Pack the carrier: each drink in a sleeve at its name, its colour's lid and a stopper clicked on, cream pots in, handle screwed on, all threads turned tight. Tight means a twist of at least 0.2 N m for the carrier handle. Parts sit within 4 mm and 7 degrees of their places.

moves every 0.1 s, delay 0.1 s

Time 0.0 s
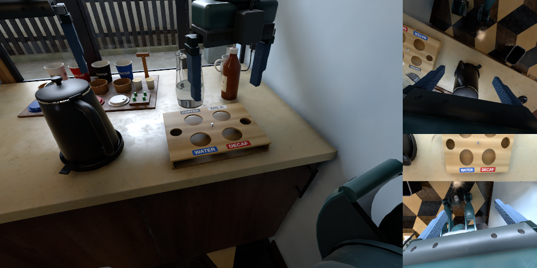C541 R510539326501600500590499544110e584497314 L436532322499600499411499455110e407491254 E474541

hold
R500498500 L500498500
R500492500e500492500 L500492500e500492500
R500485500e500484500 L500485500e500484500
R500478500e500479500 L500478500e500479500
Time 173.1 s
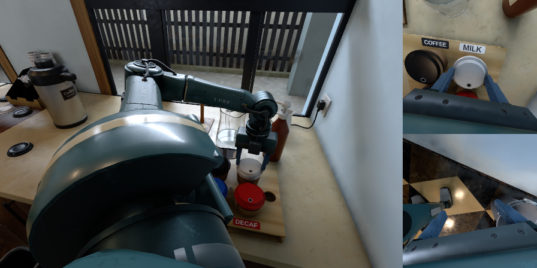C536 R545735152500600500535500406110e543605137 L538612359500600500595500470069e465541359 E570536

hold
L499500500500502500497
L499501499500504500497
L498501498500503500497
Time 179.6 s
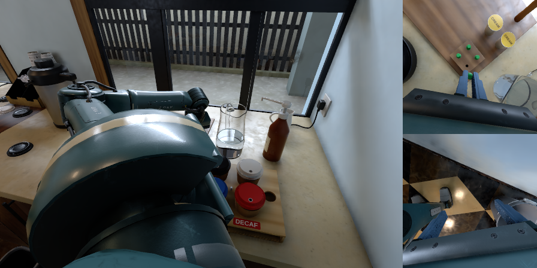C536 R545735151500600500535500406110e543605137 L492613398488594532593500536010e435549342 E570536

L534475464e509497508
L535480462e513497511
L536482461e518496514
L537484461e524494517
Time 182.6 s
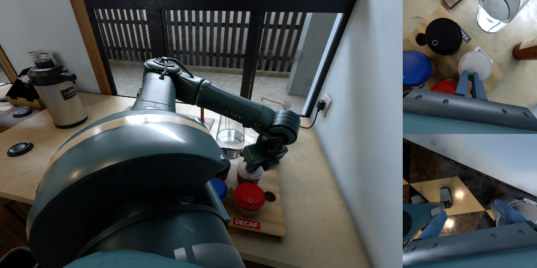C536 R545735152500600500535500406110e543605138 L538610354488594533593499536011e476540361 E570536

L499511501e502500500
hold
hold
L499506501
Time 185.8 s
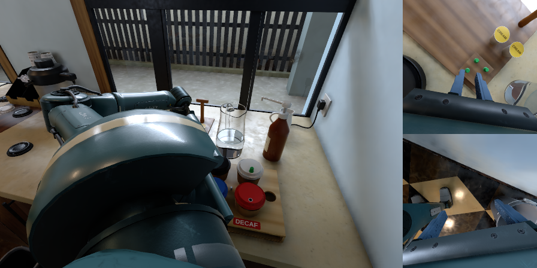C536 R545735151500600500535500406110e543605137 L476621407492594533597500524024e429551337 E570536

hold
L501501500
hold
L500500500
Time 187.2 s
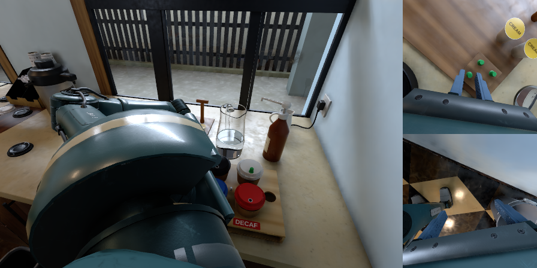C536 R545735151500600500535500406110e543606137 L476631407492594533597500524024e432551339 E570536

hold
hold
L500500500
hold
L500500500500500500496
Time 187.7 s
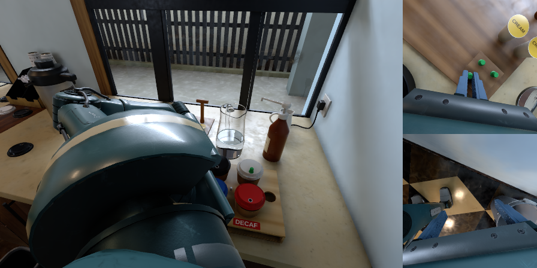C536 R545735151500600500535500406110e543606137 L476632407492594533597500524011e432551339 E570536

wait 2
L500494500
L500486499e495502495
L502478497500502500500
L504473494500505500500
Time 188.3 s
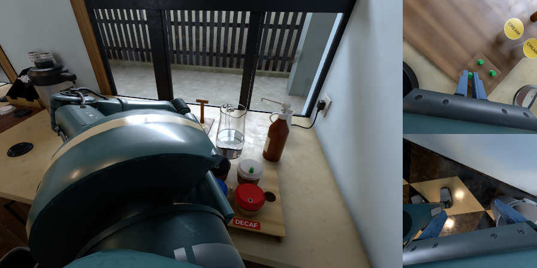C536 R545735152500600500535500406110e543605137 L476626407492594533597500523011e430551338 E570536

L509474487500514500500
L513478481500524500500e486498485
L517481477501532500500e485498483
L520482475501538500500e486498483
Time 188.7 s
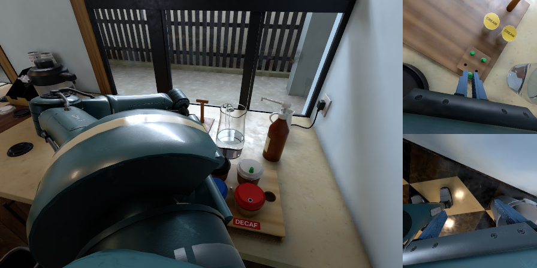C536 R545735152500600500535500406110e543605137 L483615398505594534599500484011e425549332 E570536

L521484472500540500500e488496485
L521486471500540500500e490495487
L521487470500541500500e493497490
L521486469500541500500e494496492
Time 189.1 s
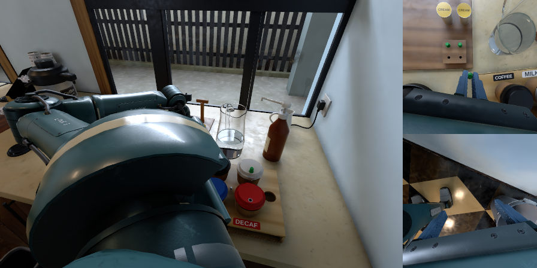C536 R545735151500600500535500406110e543605137 L490610387521594527578501437011e420548326 E570536

L521487468500541500500e496497495
L520487468500541500500e500500499
L520487469500541500500e500500501
L519488469500540500500e503498505
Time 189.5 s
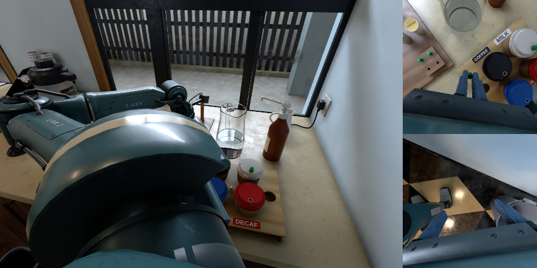C536 R545735151500600500535500406110e543605137 L499604374533594511529501404011e419547325 E570536

L517489470500535500500e505499507
L515489474500528500500e505501507
L512491480500519500500
L508495487500509500500
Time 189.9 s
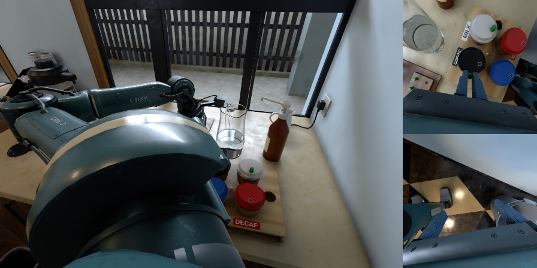C536 R545735151500600500535500406110e543606137 L506599362534594496486501401011e421547328 E570536

L504498493499503500500
hold
hold
hold
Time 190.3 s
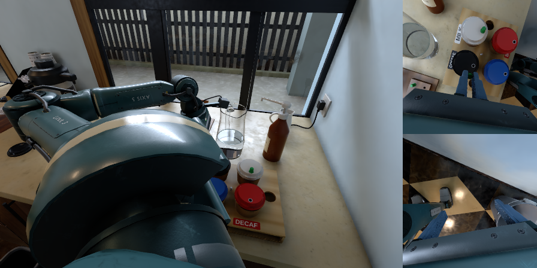C536 R545735152500600500535500406110e543606137 L506599361534594495485500401011e422547328 E570536

L500499500
hold
L500500500
hold
L501501500
L505502497
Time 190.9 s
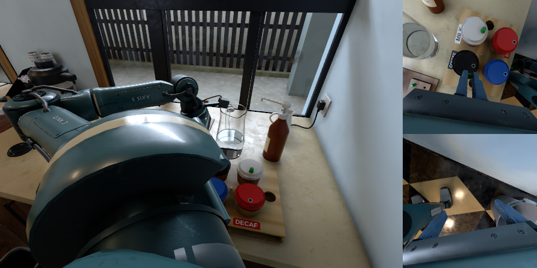C536 R545735152500600500535500406110e543606137 L507599361534594495485500401011e422547328 E570536

L509504494
L512507493
L511510493
L508513495
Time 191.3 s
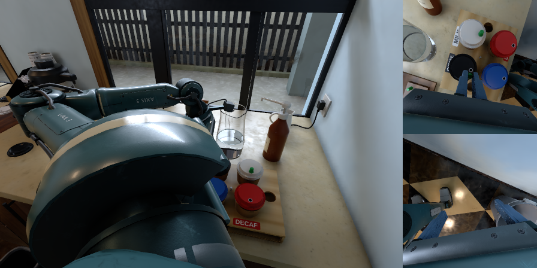C536 R545735151500600500535500406110e543605137 L511603358534594495485500401011e423546331 E570536

L505516498
L502517499501500500500e502503502
L500517500
L500515500
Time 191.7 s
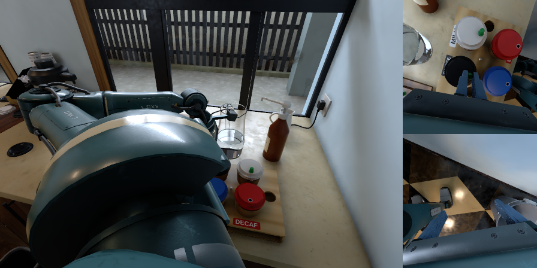C536 R545735152500600500535500406110e543605137 L512609358534594496485501401011e424546332 E570536

L499513500
L500510500
L500511501
hold
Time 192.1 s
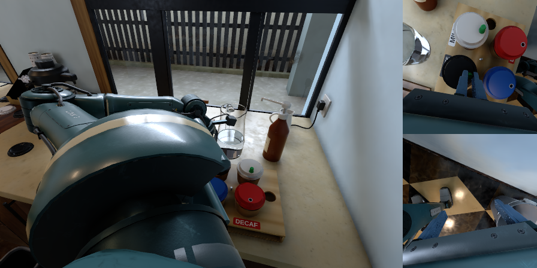C536 R545735152500600500535500406110e543605138 L512611358534594496485501401011e425546333 E570536

hold
L500507501
L500504501499500501514
L500502501
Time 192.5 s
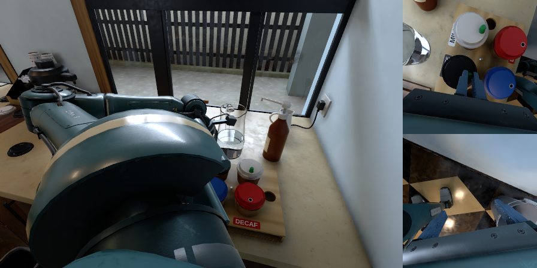C536 R545735152500600500535500406110e543605137 L512611358534594495485500401021e425546333 E570536

L500500500
L500499500
hold
hold
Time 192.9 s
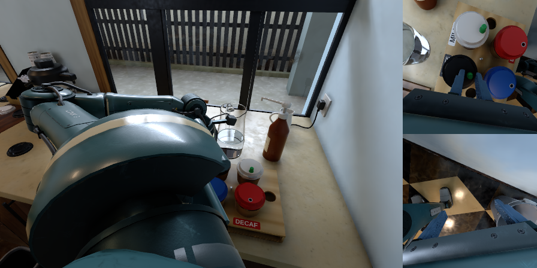C536 R545735151500600500535500406110e543605137 L512610358534594495485500401025e425546333 E570536

L500500500
L500499500
L500493500
L500487500e499503498
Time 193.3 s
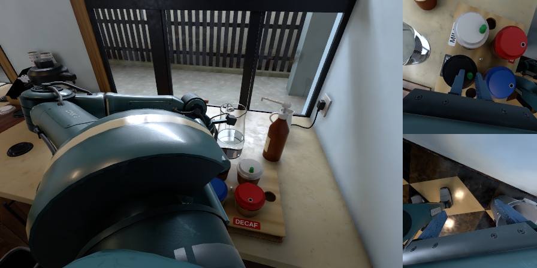C536 R545735151500600500535500406110e543605137 L512609358534594495485500401025e425546332 E570536

L499482502
L497480507500498500500
L492485519500491500500
L488493531500483500500e498502497
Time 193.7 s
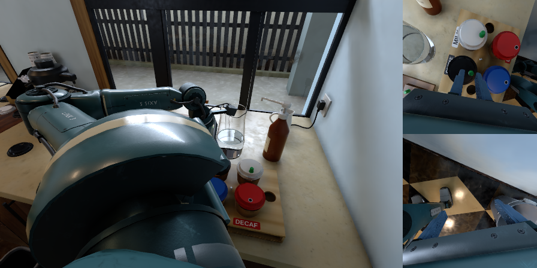C536 R545735152500600500535500406110e543605137 L510602363534594498494500400025e424546331 E570536

L485502541500472500500e499503498
L483508547500463500500e500500500
L481512549500459500500e501498502
L480514548500459500500e505499506
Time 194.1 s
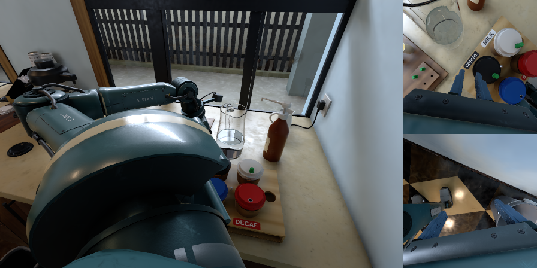C536 R545735152500600500535500406110e543605137 L503605380531594513538500408025e424546331 E570536

L480515548500459500500e507499509
L480516548500459500500e510499512
L480517547500459500500e514502515
L480518544500460500500e517502517
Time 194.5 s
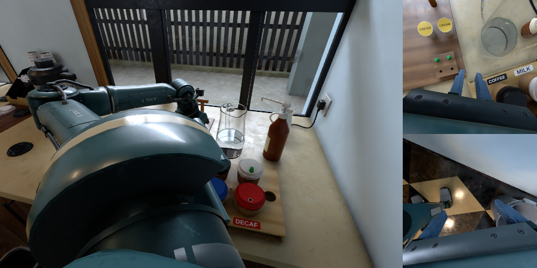C536 R545735151500600500535500406110e543605137 L495611400519594528584500446025e428547336 E570536

L482520539501465500500
L486521531501473500500
L491518520500483500500
L496513510500492500500
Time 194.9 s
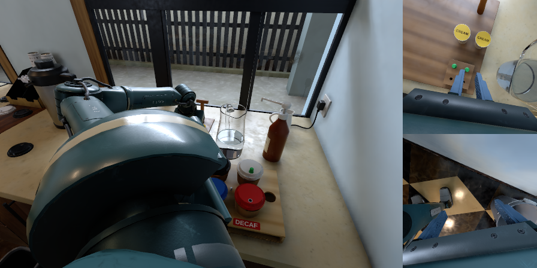C536 R545735151500600500535500406110e543606138 L488620413506594534599500483025e435547343 E570536

L499508503
hold
hold
hold
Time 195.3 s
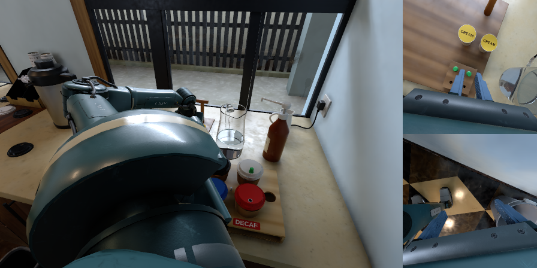C536 R545735152500600500535500406110e543606138 L488622414505594534599500485025e436547344 E570536

hold
L500506499
L500513498500500501500
L501518499
L501519500
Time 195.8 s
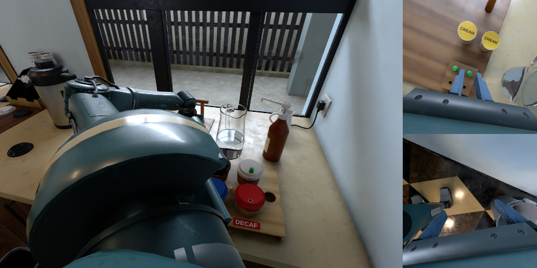C536 R545735151500600500535500406110e543606138 L488626414505594534599500485025e438546345 E570536

L500516500e504503503
L500511500500500500483
L500506500
hold
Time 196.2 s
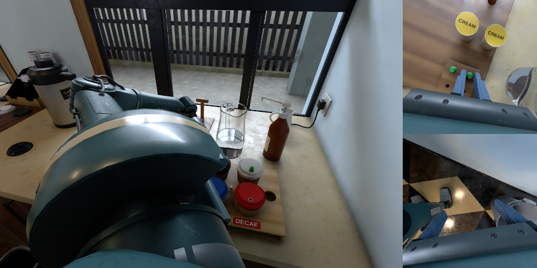C536 R545734151500600500535500406110e543605136 L488630414505594534599501485011e439546346 E570536

L499502500
hold
L499502500500500500496
hold
L499500500
L499494500
L500485499
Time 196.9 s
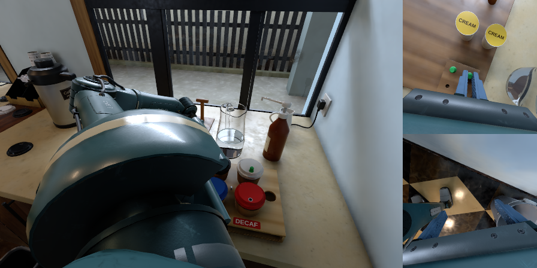C536 R545734151500600500535500406110e543605136 L488629414505594534599500485011e439546346 E570536

L502471496500503500500
L505461492500509500500
L510460483500521500500e483503485
L516464475500532500500
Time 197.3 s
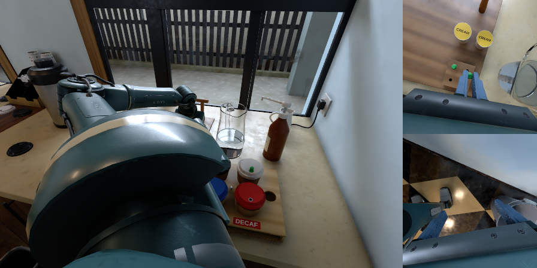C536 R545735151500600500535500406110e543605137 L490616410510594533596501470011e433546341 E570536

L520470468500539500500
L522476462500543500500e487500487
L523481459500545500500e490504489
L523484458500545500500e494504493
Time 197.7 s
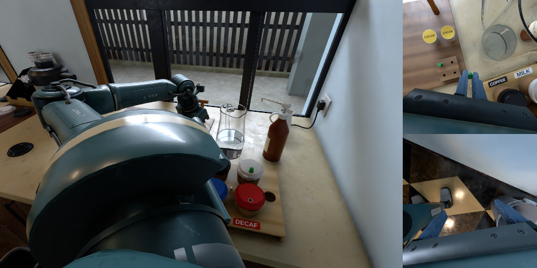C536 R545735152500600500535500406110e543606137 L501604393528594520555501416011e427547335 E570536

L523487456499546500500e497501497
L523489455499545500500e502501502
L523490455499545500500e504500505
L523491455500545499500e509500509
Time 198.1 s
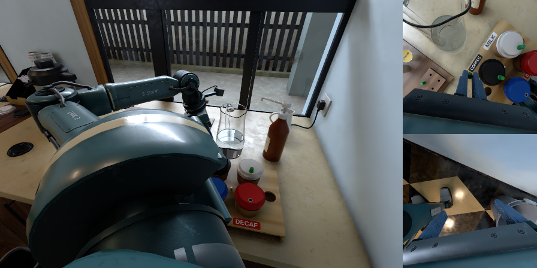C536 R545735151500600500535500406110e543605137 L509600376534594500500500400011e427547335 E570536

L522493454500545500500e510500511
L521493454500545500500e515499515
L520493455500545500500e517497517
L519493456500545500500e523497520
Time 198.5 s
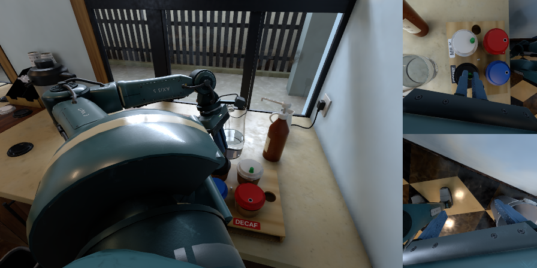C536 R545735152500600500535500406110e543605137 L519596354525594477432500426011e433547341 E570536

L519494456500545500500
L518495457500543500500
L518499459500537500500
L516503463499529500500
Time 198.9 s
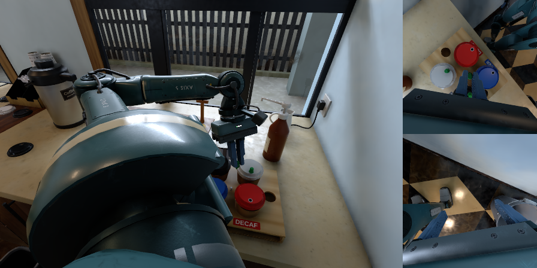C536 R545735151500600500535500406110e543606137 L526595339510594468404500471011e445544350 E570536

L512508474499518500500
L507511486500508500500
L502508495
L500503499500500499500
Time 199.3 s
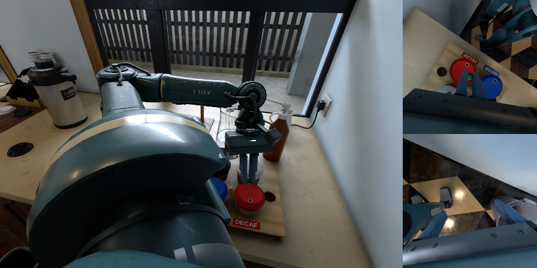C536 R545735152500600500535500406110e543606137 L529598331504594466401500488011e452543354 E570536

hold
L500500500500500500500
hold
hold
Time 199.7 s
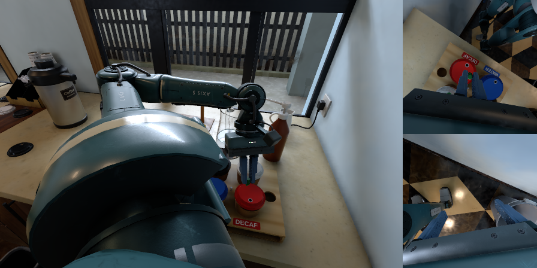C536 R545735152500600500535500406110e543606137 L529598331504594466401500488011e452543354 E570536

hold
L503502495
L505505491
L506508489
L506510490
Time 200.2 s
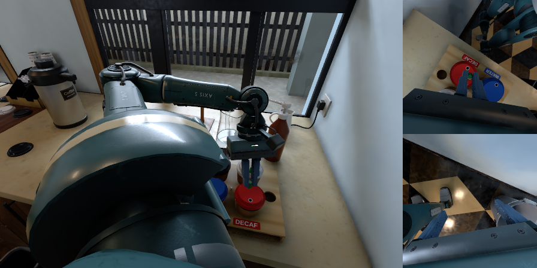C536 R545735152500600500535500406110e543605137 L531600328504594466401500488011e454542355 E570536

L504514493
L502516496
L501517499
L500517500
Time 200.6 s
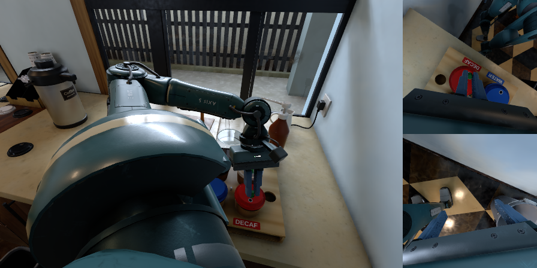C536 R545735151500600500535500406110e543606137 L532607326504594466401500488011e457542356 E570536

L500515500
L500512500
L500509500
L500511501
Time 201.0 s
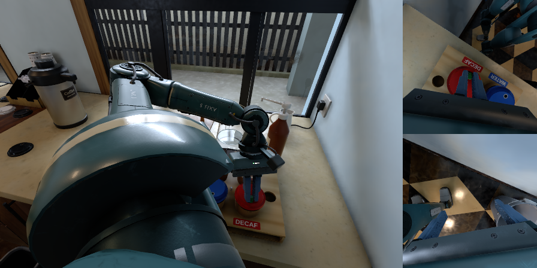C536 R545735152500600500535500406110e543606138 L532611326504594466401500488011e458542357 E570536

hold
hold
hold
L500506501
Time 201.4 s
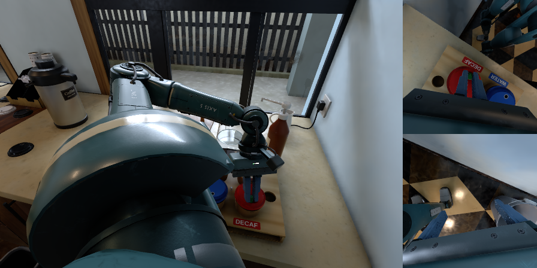C536 R545735152500600500535500406110e543606138 L532611326504594465401500488011e458542357 E570536

L500503501501500501514
L500500501
L500498500
L500498499
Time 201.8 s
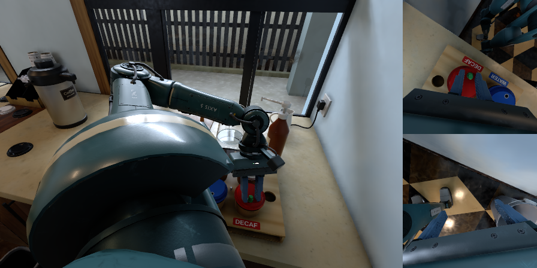C536 R545735152500600500535500406110e543605137 L532611326503594466401499489025e458542356 E570536

hold
hold
hold
L500492500
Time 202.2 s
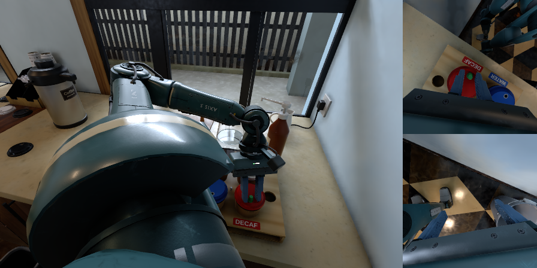C536 R545735151500600500535500406110e543605137 L532611326504594466401500488025e458542356 E570536

L499485501
L498479504
L495478508500497501500
L488482519502490504500e483504492
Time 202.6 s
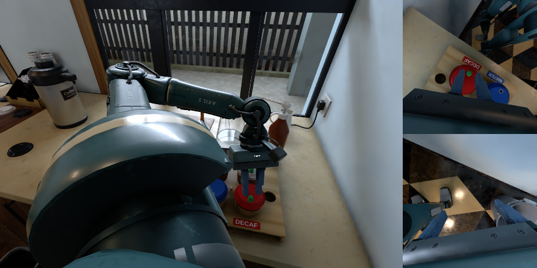C536 R545735151500600500535500406110e543606137 L531603328504594466401499487025e455542355 E570536

L481489530504482507500e479506490
L478496536505472510500
L479501537507465512500
L479504536508462513500
